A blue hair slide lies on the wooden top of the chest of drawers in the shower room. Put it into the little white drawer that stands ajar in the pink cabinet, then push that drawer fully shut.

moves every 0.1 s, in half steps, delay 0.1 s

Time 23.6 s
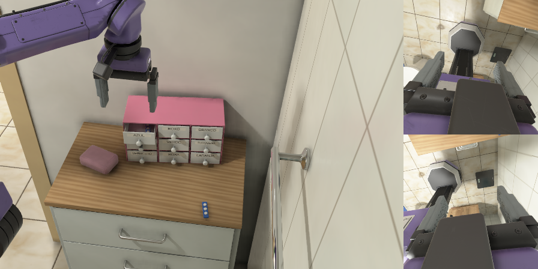C542 R468641427500600500599500488094e396601386 L357657446500600500599500489094e275618432

hold
R504506501
R510518503
R524540507500498500500
R540564514500496500487
R555590520500494500500
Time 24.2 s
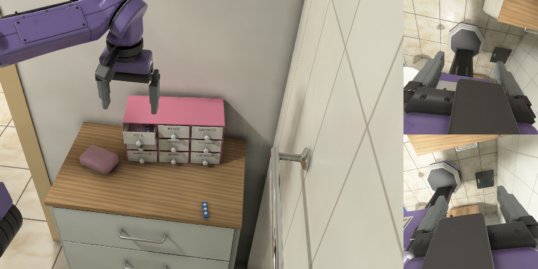C542 R469643428500600500599500489094e397601387 L356657446500600500599500488094e275618433

R565608522500494500487e546510545
R571620524500494500500e554516551
R574626524500492500489e562520554
R576628525501492498500
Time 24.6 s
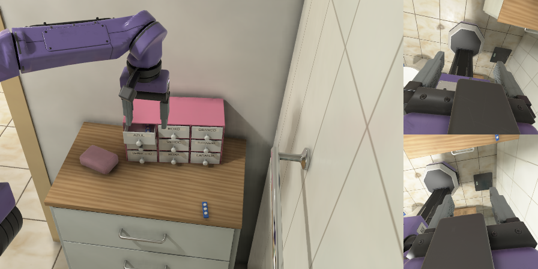C542 R478658431499600500600501492068e403602393 L357657446500600500599500489094e275618433

R574630524501492498489
R574632524501492498500
R571632524501494498494
R571632524500494497500e579548554
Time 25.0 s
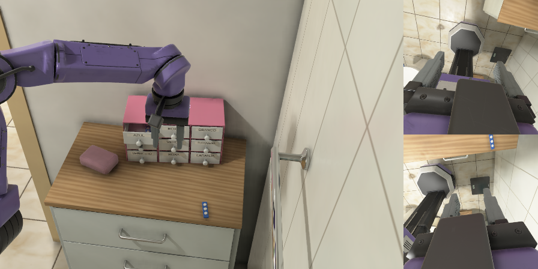C542 R490680435499600500600501496040e418607402 L357657446500600500599500489094e275618433

R569632524500492497500e578554553
R567634523e579562551
R565634522501492498500e581566545
R564636521501492498500e581572541
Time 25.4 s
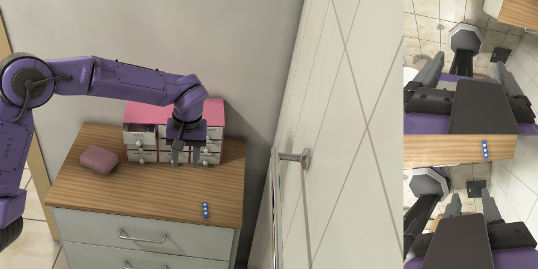C542 R501700439499600499600501500040e430616410 L357658447500600500599500489094e275618433

R562638520e579580537
R556640518501494498500e576584532
R550640516501494498500e571588528
R540632514501494498500e560584523
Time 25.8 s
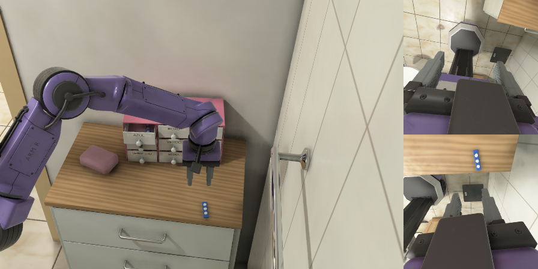C542 R509718441499600499600501503040e440625415 L357658446500600500599500489094e275618433

R526622509503494500500e548576519
R514600505
R506574502
R503546502502498497500
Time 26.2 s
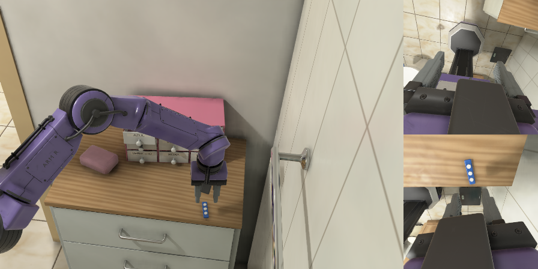C542 R514738443499600499600501506040e448637418 L357658447500600500599500489094e275618433

R500524500
hold
hold
R500500500500500500500
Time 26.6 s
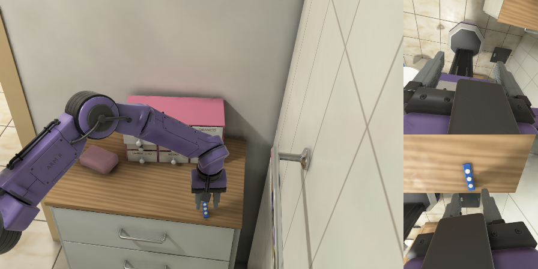C542 R514743443500600500600500507040e450641419 L357657447500600500599500489094e275618433

R500500500
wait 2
R500508500
R500518503
R500536503
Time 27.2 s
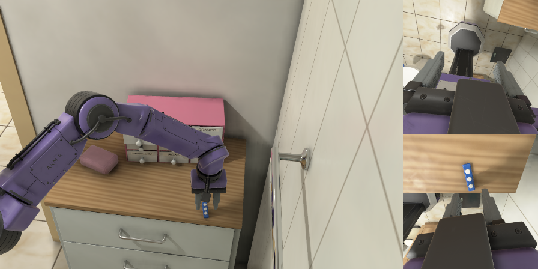C542 R514744443500600500600500507040e450641419 L357657447500600500599500489094e275618433

R499550504
R500556503
R499552502
R500538500
